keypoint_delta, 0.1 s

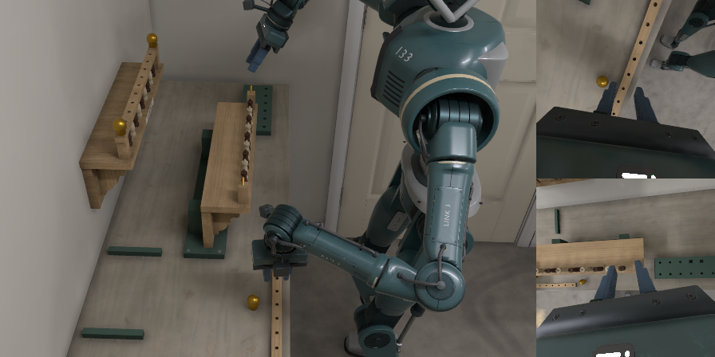R -28 780 1399, -48 87 -7, -14 0 99, 32. L 35 996 860, -4 97 24, 99 1 12, 32. Base. Camera 1094, 1 64 77, 100 -2 0

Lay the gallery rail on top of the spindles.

R500500500 L499519500508498500507499512 B500500500
